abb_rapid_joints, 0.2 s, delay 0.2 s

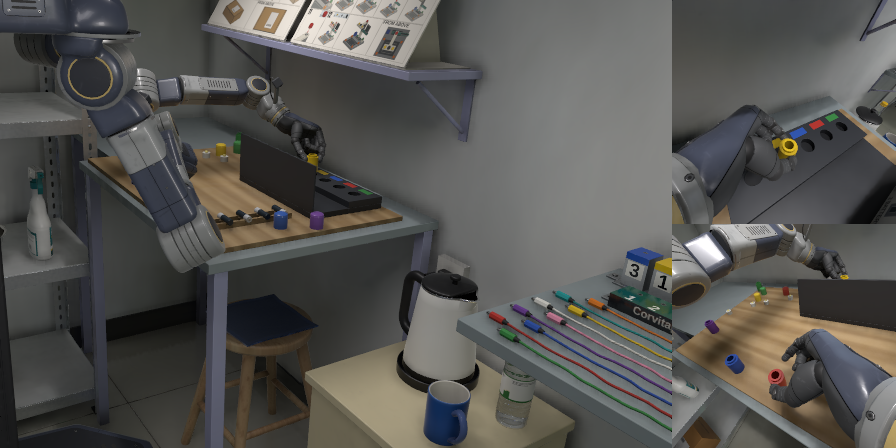R joints 26 29 -95 116 8 -58 84, 304 165 918, -19 68 -71, 96 27 0, 26, tips 15 18 124, 15 75 125, 6 44 74, -10 40 66, -21 39 60. L joints 30 65 -59 38 101 -56 -9, 695 167 924, -10 -69 -71, -99 15 0, 14, tips 16 -25 124, 16 -64 126, 6 -45 63, -11 -42 56, -22 -41 51. Torso joints 577. Base. Camera -171 -1325 1368, 51 79 -34, 85 -51 8
T_ROB_R: MoveAbsJ [25.6,28.8,-95.0,115.7,8.4,-58.5,84.3], vmax, fine, tool0;
T_ROB_R: g_MoveTo 26.3;
T_ROB_R: Set_thumb [15.1,18.1,124.2];
T_ROB_R: Set_index [14.9,75.1,125.1];
T_ROB_R: Set_middle [6.0,43.8,74.2];
T_ROB_R: Set_ring [-10.0,40.2,66.3];
T_ROB_R: Set_little [-21.5,39.2,60.0];
T_ROB_L: MoveAbsJ [30.3,65.5,-59.4,37.7,101.0,-56.4,-8.5], vmax, fine, tool0;
T_ROB_L: g_MoveTo 14.5;
T_ROB_L: Set_thumb [15.9,-25.1,123.9];
T_ROB_L: Set_index [15.6,-64.1,125.7];
T_ROB_L: Set_middle [6.4,-45.0,62.8];
T_ROB_L: Set_ring [-10.5,-42.1,56.1];
T_ROB_L: Set_little [-21.9,-41.4,51.3];
Set_torso [576.9];
Set_base [0.0,0.0,0.0];

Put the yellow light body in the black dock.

T_ROB_R: MoveAbsJ [26.2,26.3,-97.8,111.3,4.6,-54.0,85.2], vmax, fine, tool0;
T_ROB_R: g_MoveTo 26.7;
T_ROB_R: Set_thumb [15.2,17.9,124.2];
T_ROB_R: Set_index [14.7,74.9,125.1];
T_ROB_R: Set_middle [6.0,43.9,73.7];
T_ROB_R: Set_little [-20.8,39.3,59.6];
T_ROB_L: MoveAbsJ [29.8,64.6,-58.9,36.4,101.3,-55.6,-10.9], vmax, fine, tool0;
T_ROB_L: g_MoveTo 0.5;
T_ROB_L: Set_thumb [17.1,-36.2,121.2];
T_ROB_L: Set_index [17.2,-52.3,122.4];
T_ROB_L: Set_middle [6.3,-45.0,62.8];
T_ROB_L: Set_ring [-10.7,-42.4,55.7];
T_ROB_L: Set_little [-21.5,-41.3,51.3];
